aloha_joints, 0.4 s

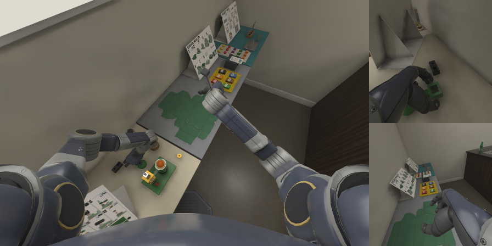R joints 31 39 -70 99 -9 -77 117, 602 -103 364, 59 42 -69, 58 -82 0, 34, tips 15 13 124, 15 80 125, 6 43 74, -10 41 65, -21 39 59. L joints 27 48 -124 48 59 -83 -153, 368 327 24, 21 37 -90, 86 -51 0, 51, tips 15 -14 124, 24 -80 125, 6 -80 125, -10 -41 66, -22 -39 60. Torso joints 820. Base. Head 0 58. Camera 103 0 847, 53 0 -85, 0 -100 0
[0.478, 0.840, -2.171, 0.837, 1.025, -1.455, -2.673, 0.54, 0.015, -0.014, 0.124, 0.024, -0.080, 0.125, 0.006, -0.080, 0.125, -0.010, -0.041, 0.066, -0.022, -0.039, 0.060, 0.542, 0.679, -1.222, 1.720, -0.156, -1.346, 2.045, 0.35, 0.015, 0.013, 0.124, 0.015, 0.080, 0.125, 0.006, 0.043, 0.074, -0.010, 0.041, 0.065, -0.021, 0.039, 0.059, 0.820, 0.000, 0.000, 0.000, 0.001, 1.011]

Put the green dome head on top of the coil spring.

[0.479, 0.841, -2.171, 0.839, 1.025, -1.455, -2.673, 0.40, 0.015, -0.021, 0.124, 0.024, -0.074, 0.125, 0.006, -0.073, 0.125, -0.010, -0.041, 0.066, -0.021, -0.039, 0.059, 0.542, 0.679, -1.222, 1.720, -0.156, -1.346, 2.045, 0.35, 0.015, 0.013, 0.124, 0.015, 0.080, 0.125, 0.006, 0.044, 0.074, -0.010, 0.041, 0.065, -0.021, 0.039, 0.059, 0.820, 0.000, 0.000, 0.000, 0.000, 1.010]
